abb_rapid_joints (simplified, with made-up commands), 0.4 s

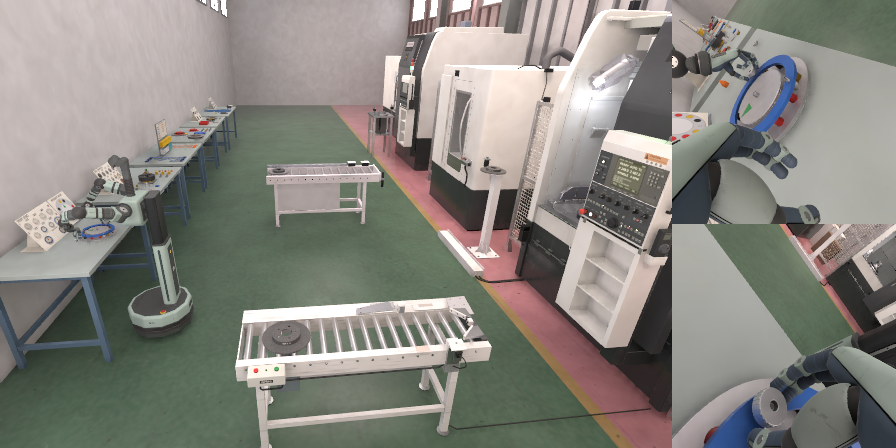R joints 120 -11 -27 89 -47 -66 -160, 416 -254 910, 0 -1 -100, -100 -7 0, 34, tips 13 16 104, 20 63 106, 5 63 105, -8 34 55. L joints 131 52 39 112 30 -35 -111, 426 188 970, 0 0 -100, -1 100 0, 35, tips 12 -16 104, 20 -63 105, 5 -63 105, -8 -34 55. Torso joints 738. Base. Camera -1189 3054 2307, -12 -91 -41, -99 12 1
T_ROB_R: MoveAbsJ [119.9,-11.5,-27.1,89.4,-47.0,-65.7,-160.4], v10, fine, tool0;
T_ROB_R: g_MoveTo 34.3;
T_ROB_R: Set_thumb [12.6,15.7,104.4];
T_ROB_R: Set_index [20.4,62.6,105.7];
T_ROB_R: Set_middle [5.4,62.5,105.4];
T_ROB_R: Set_ring [-8.3,34.0,55.5];
T_ROB_L: MoveAbsJ [131.4,52.3,39.0,112.3,30.4,-34.9,-111.2], v10, fine, tool0;
T_ROB_L: g_MoveTo 34.8;
T_ROB_L: Set_thumb [12.1,-15.6,104.3];
T_ROB_L: Set_index [19.8,-62.9,105.5];
T_ROB_L: Set_middle [5.4,-63.1,105.4];
T_ROB_L: Set_ring [-8.3,-33.6,55.4];
Set_torso [738.2];
Set_base [0.0,0.0,0.0];

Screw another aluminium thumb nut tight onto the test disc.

T_ROB_R: MoveAbsJ [119.9,-11.7,-27.3,89.6,-47.0,-65.6,-160.6], v10, fine, tool0;
T_ROB_R: g_MoveTo 32.9;
T_ROB_R: Set_thumb [12.6,17.3,104.4];
T_ROB_R: Set_index [20.4,60.1,105.7];
T_ROB_R: Set_middle [5.4,60.5,105.4];
T_ROB_R: Set_ring [-8.3,34.0,55.6];
T_ROB_L: MoveAbsJ [131.3,52.3,39.0,112.3,30.3,-34.9,-111.3], v10, fine, tool0;
T_ROB_L: Set_thumb [12.2,-14.7,104.3];
T_ROB_L: Set_index [19.8,-62.9,104.7];
T_ROB_L: Set_middle [5.4,-62.8,104.7];
T_ROB_L: Set_ring [-8.3,-33.6,55.6];
Set_base [-0.1,-0.2,0.0];
